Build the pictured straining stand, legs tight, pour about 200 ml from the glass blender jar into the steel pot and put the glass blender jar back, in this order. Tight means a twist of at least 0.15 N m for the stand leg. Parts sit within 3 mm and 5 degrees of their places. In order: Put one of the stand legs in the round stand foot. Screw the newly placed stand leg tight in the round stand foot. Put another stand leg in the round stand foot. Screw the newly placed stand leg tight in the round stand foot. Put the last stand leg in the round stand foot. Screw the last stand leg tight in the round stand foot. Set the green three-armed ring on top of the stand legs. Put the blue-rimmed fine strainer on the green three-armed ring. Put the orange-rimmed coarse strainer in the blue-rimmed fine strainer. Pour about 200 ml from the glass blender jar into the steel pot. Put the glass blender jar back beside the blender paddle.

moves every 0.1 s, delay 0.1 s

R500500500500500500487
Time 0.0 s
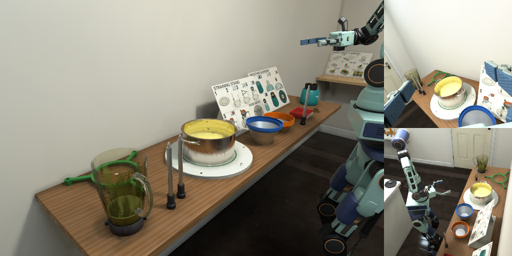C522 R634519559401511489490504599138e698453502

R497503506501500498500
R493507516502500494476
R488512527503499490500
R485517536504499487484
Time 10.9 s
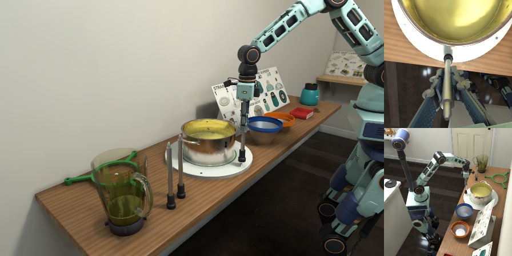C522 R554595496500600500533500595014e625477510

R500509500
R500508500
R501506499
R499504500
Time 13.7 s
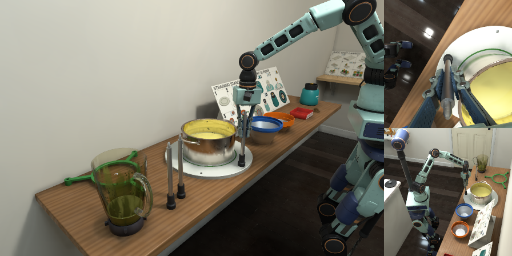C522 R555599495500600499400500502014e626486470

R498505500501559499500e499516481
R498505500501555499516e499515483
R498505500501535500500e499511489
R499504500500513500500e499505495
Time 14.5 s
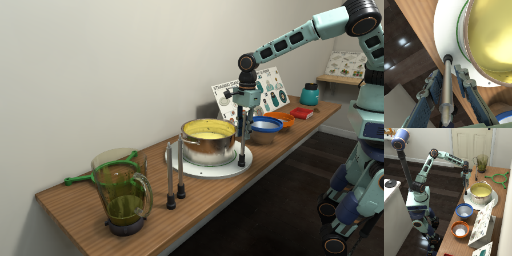C522 R554601495500600500444500583031e626493461

R500499500500443501500
R500499500500441501500
R500500500500441500500e499490516
R500500500500441500500
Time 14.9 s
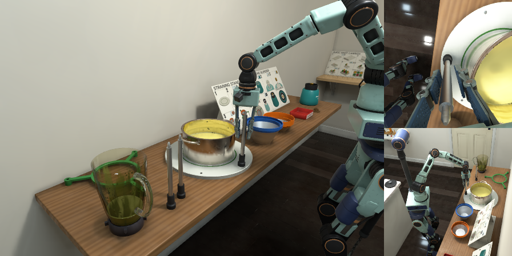C522 R554600495500600500402500518031e626488469

R500500500500441500500
R500500501500442501500
R500499500499441501500
R500499500499441500500e499494517
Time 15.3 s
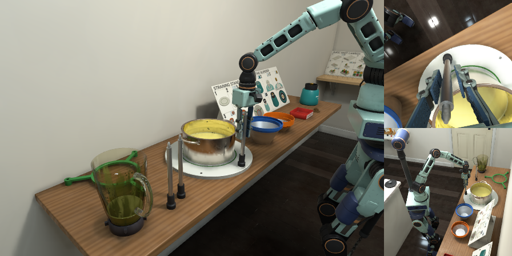C522 R554601495500600500425500434031e625483477

R500500500500441500500
R500500499500441500500
R500500500500441501500
R500500500500441501500
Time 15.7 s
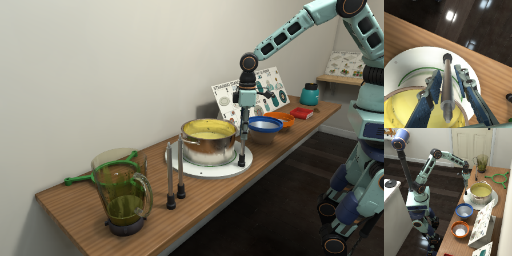C522 R554600495500600500505500400031e625481484

R500500500500441500500
R500500500500442500500
R500500500499441500500e498498517
R500500500499441500500
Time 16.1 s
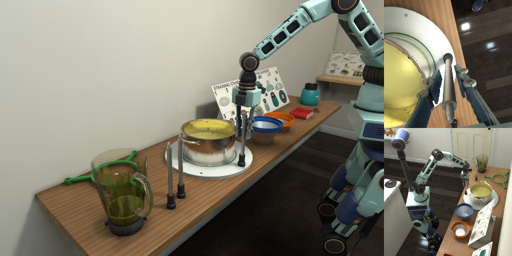C522 R554601495500600501581500441031e624479493

R500500500500441501500
R500500501500442501500
R501499500499441501500
R500499500499446500469
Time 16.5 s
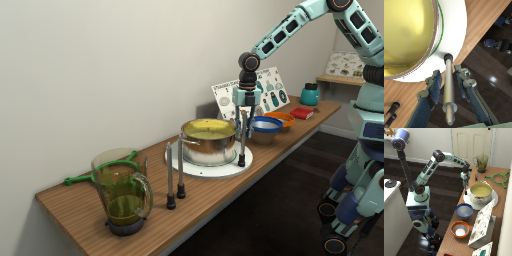C522 R554601495500600500596500527031e624479501

R500500500500466500500e499501507
R500500500500488500500
hold
hold
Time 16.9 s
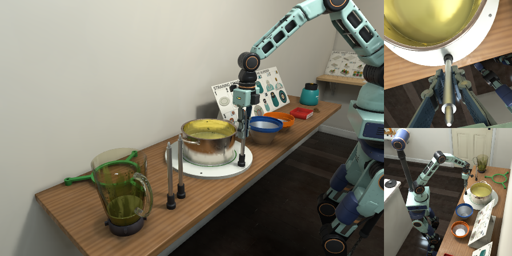C522 R554601495501600500569499572015e623479505

hold
R500500499500504500500
R500500499500525500500
R500500499500548500500
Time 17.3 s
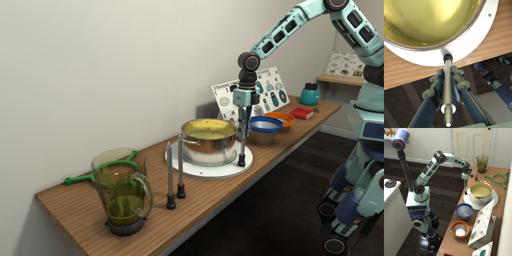C522 R554601495500600500571500570014e623479505

R499500499500557500500
R499500499500559499500
R499500499500559499500
R498500499501560499500e501503477
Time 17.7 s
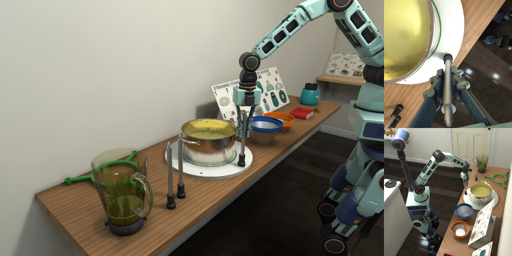C522 R555601495500600500600500499014e624478499

R498500499501560499500
R498500499500559499500
R497500499500559500500
R497500499500559500500
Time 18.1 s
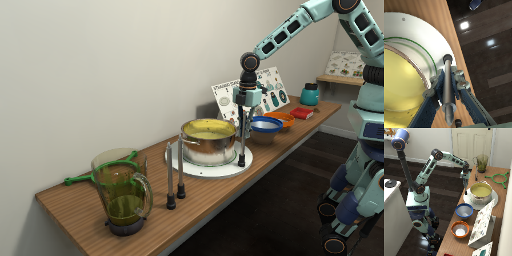C522 R555600495500600500561500421014e625479490

R497500499500559500500e500507479
R497500500500560500500
R497500500500560500500
R497501500500559500500
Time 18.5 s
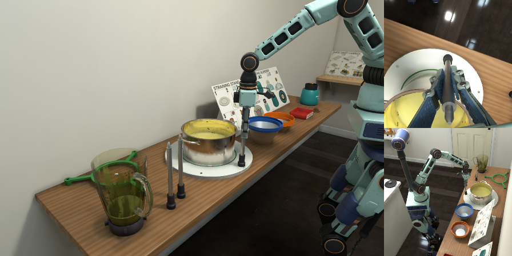C522 R555600495500600500476500403014e625481482

R497501501500559500500e500510479
R497501501501559500500
R497501501501559499500
R498501501501559499500
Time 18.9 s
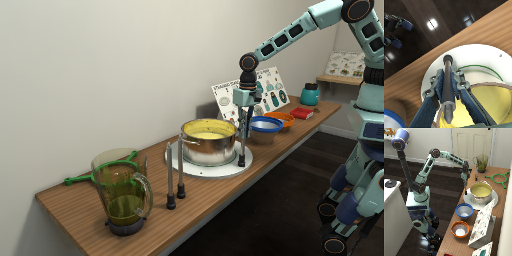C522 R555600495500600499409500458014e626485474

R498501502501560500500
R498501502501559500500e500514480
R499501502501560499500
R499501501501556499500
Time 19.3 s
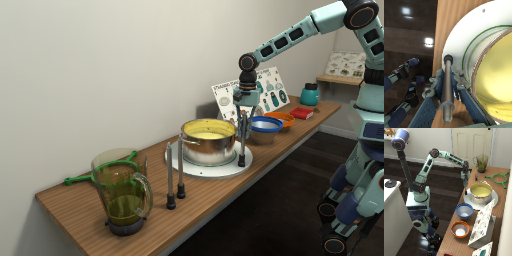C522 R554600495500600499410500544014e626489466

R499501501501534499500
R499501501501512500500
hold
R499501501500500500500
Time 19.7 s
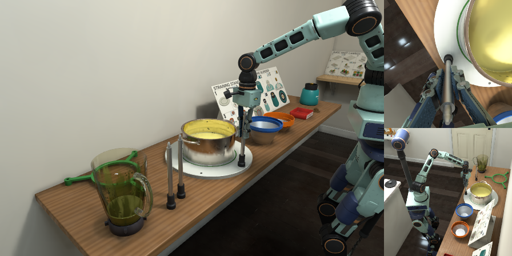C522 R554600495500600500446500584014e626493462

hold
R500501501500500500516
hold
hold
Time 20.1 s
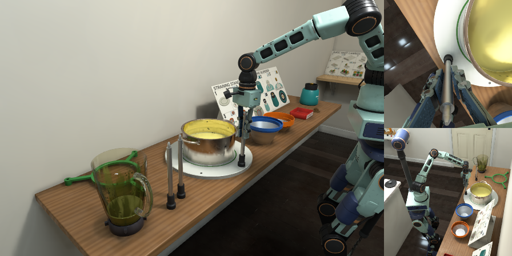C522 R554601495500600500446500584022e626493462

R500500500
R500500500500496500500
R500500500500475500500
R500499500500453500500e500491511
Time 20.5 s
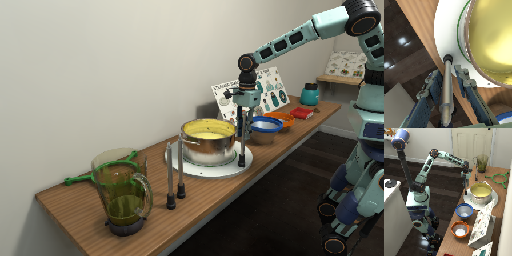C522 R554601495500600500440500580031e626493462

R500499500500443501500
R500500500500441501500
R500500500500440500500
R500499500500441500500
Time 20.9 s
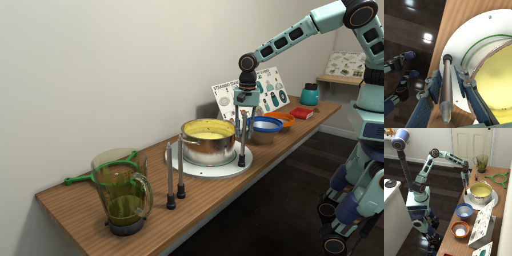C522 R554601495500600500400500506031e626488468

R500499500500442501500e499491516
R500500500499442501500
R500500500500441500500
R500499500500442500500
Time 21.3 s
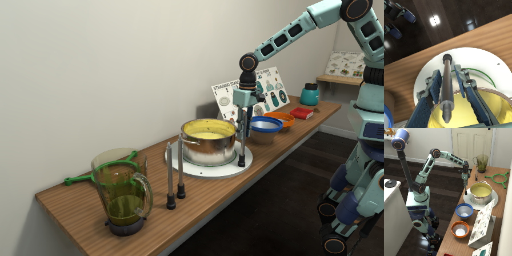C522 R554601495500600500433500426031e625484476

R500500499500442500500
R500500500500441501500e499495517
R500500500499441500500
R500500500499442500500
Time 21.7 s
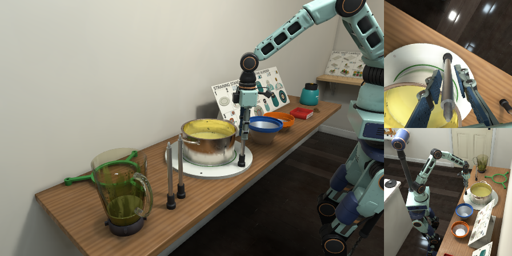C522 R554601495500600500516500401031e625481484

R499499501500442501500
R500499500500441501500
R501500500500441500500e498498515
R500500500500441500500
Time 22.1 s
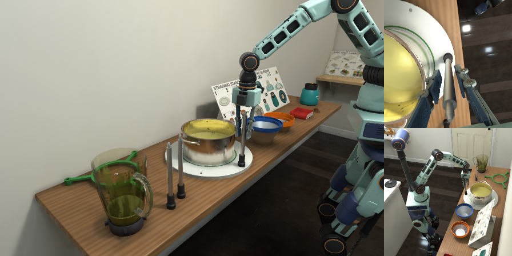C522 R554600495500600500587500451031e624479493

R500500500499441500500
R500500500499442501500
R501500500500442501500
R501500500500445501469
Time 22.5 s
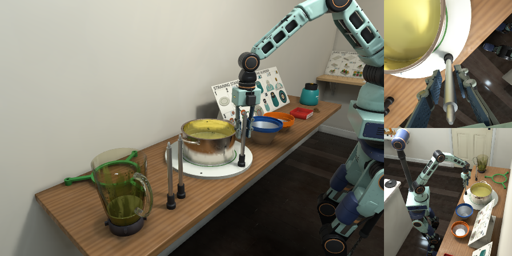C522 R554601495500600500593500537031e624479501

R500499500499466500500
R499500500499488500500e500500501
hold
hold
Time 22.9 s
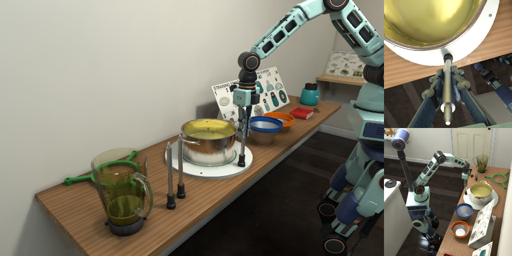C522 R554600495500600500569500572015e623479506

hold
R499500499500505500500
R499501499500526500500
R499501499500548500500
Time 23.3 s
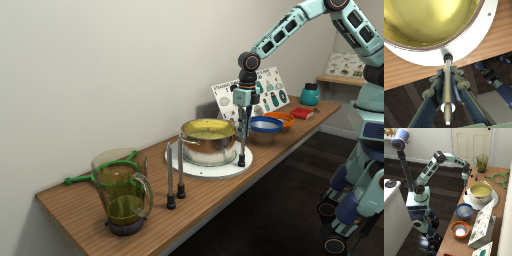C522 R554600495500600500574500567015e623479505

R499501499501558499500
R499501499500560499500
R499501499500559499500
R498501499501560499500
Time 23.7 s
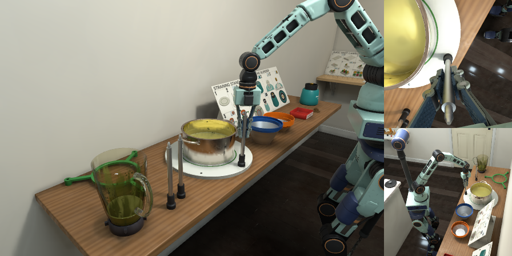C522 R555600495500600500599500488015e624478499

R498501499501560499500e501504477
R498501499500560499500
R498501499500560500500
R497501499500560500500
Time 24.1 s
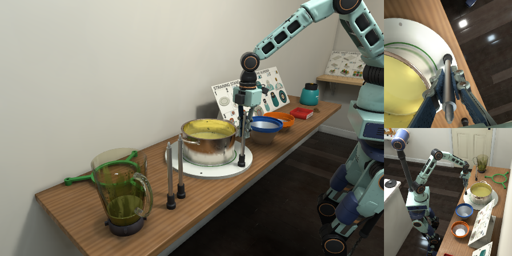C522 R555600495500600500553500415015e625479490

R497501499500560499500e500507478
R497501500500560499500
R497501500500561500500
R497501500501560500500
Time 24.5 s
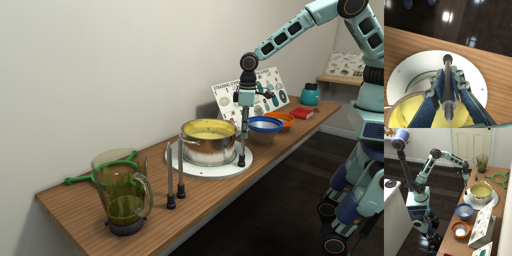C522 R555600495501600500467500406015e625481482

R497501501501561500500
R497501501501561500500e501511478
R497501501501560500500
R498501501501561500500
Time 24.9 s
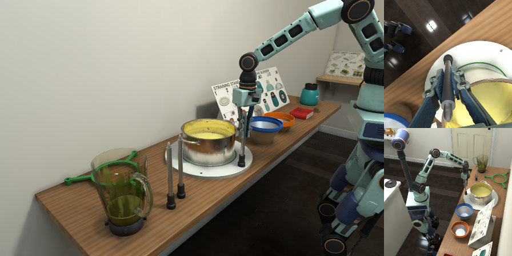C522 R555600495500600499405500467015e626485474

R498501501501560500500
R498501501501561499500e500515479
R498501501501560499500
R499501501501555499516
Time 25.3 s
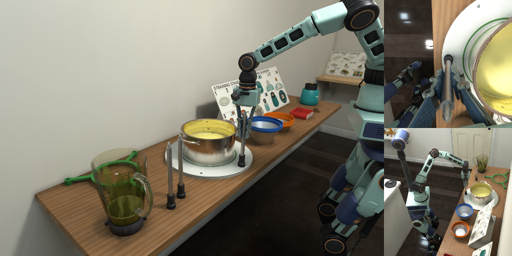C522 R554600495500600499416500554015e626490466

R499501501501535500500
R499501501501513500500
hold
R500500500500496500500
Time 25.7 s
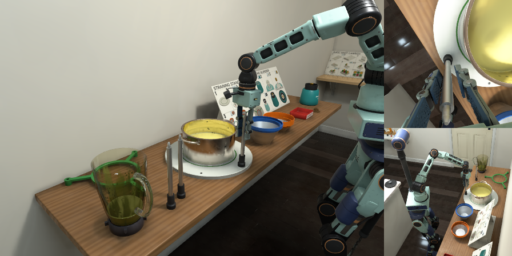C522 R554600495500600500446500584031e626493462

R500500500500475500500
R500500500500453500500e499491511
R500500500500444500500
R500500500500442500500
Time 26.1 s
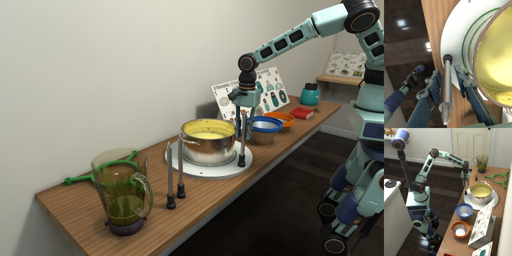C522 R554601495500600500413500549031e626491464

R500499500499441501500
R500499500499441501500e500489518
R500499500500441500500
R500500500500441500500
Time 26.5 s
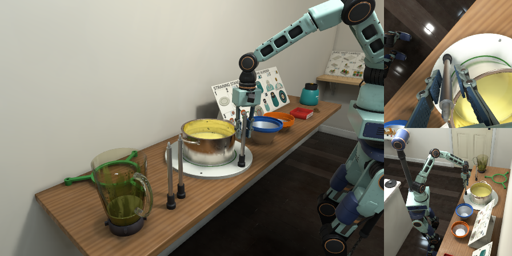C522 R554601495500600500407500463031e626486472

R500500500500441500500
R500500500500441501500
R500499500499441501500e499493517
R500499501499441500500
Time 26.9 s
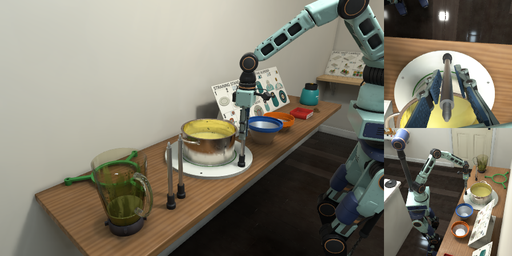C522 R554601495500600500471500404031e625482481

R500500500500441500500
R500500500500441501500
R500500500500441501500
R500499500500441500500
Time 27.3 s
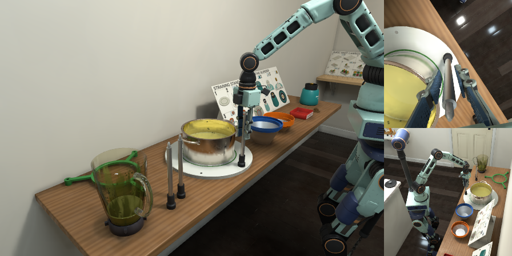C522 R554601495500600500557500418031e625480488

R500500500500442500500
R500500500499441501500e499499516
R501500500499441501500
R501500500500441501500
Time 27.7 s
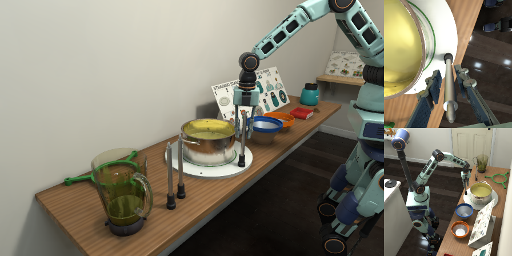C522 R554601495500600500600500494031e624479496

R500499500500442501500
R499499500500445500500
R499500500500466500500
hold
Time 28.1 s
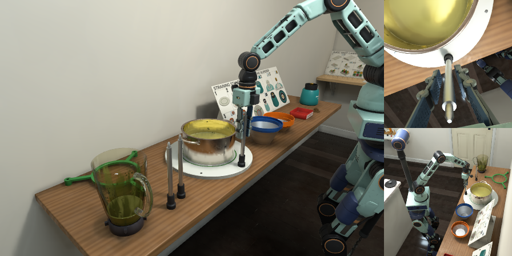C522 R554600495500600500572500569031e623479504

hold
hold
R500500500500500500469
hold
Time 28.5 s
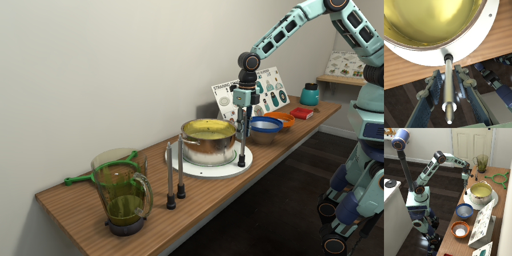C522 R554601495500600500570500572031e623479505

hold
hold
hold
hold
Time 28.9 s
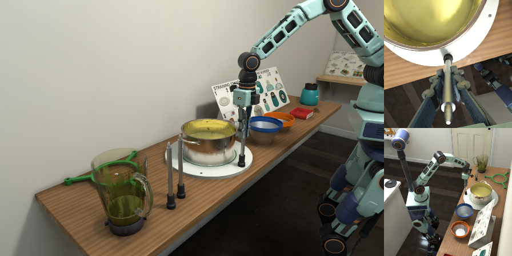C522 R554601495500600500570499572015e623479505

R500500499500504500500
R500500499500525500500
R500500499500547500500
R499500499500557500500e502499480
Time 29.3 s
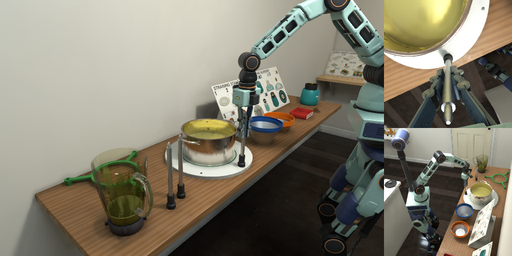C522 R554601495500600500586500552015e623479504

R499500499500559499500
R499500499500559499500
R498500499500560499500
R498500499501559499500
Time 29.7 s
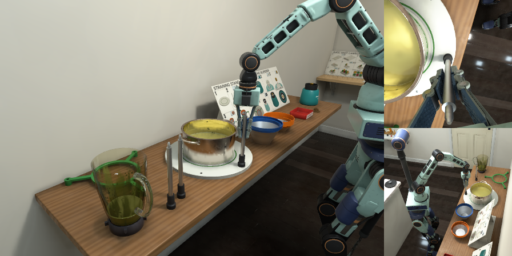C522 R555601495500600500594500466015e624478496

R498500499501559499500e501504478
R497500499500560499500
R497500499500560500500
R497500499500560500500
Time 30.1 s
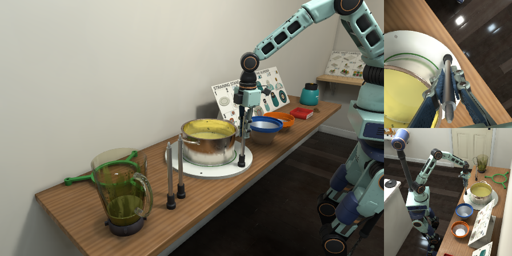C522 R555600495501600500532500405015e625480488

R497500500500559500500e501507479
R497500500500559500500
R497500500501559500500
R497500501501560500500
